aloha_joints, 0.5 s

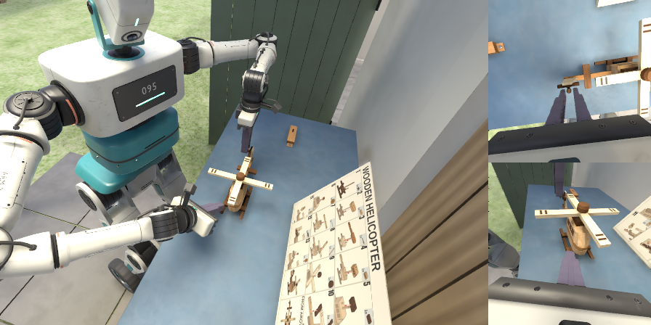R joints 75 48 -101 111 -67 28 -51, 397 6 38, 1 81 -59, 100 -2 0, 0. L joints 95 64 -92 133 93 -90 -92, 333 238 101, 2 0 -100, 32 -95 0, 19. Torso joints 337. Base. Camera 691 -408 733, -35 63 -69, 82 57 11
[1.661, 1.117, -1.597, 2.325, 1.621, -1.579, -1.604, 0.15, 1.306, 0.840, -1.756, 1.943, -1.165, 0.486, -0.895, 0.00, 0.337, 0.000, 0.000, 0.000]

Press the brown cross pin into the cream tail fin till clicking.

[1.824, 1.094, -1.505, 2.267, 1.840, -1.711, -1.616, 0.32, 1.417, 0.942, -1.690, 2.033, -1.106, 0.600, -0.835, 0.20, 0.337, 0.000, 0.000, 0.000]
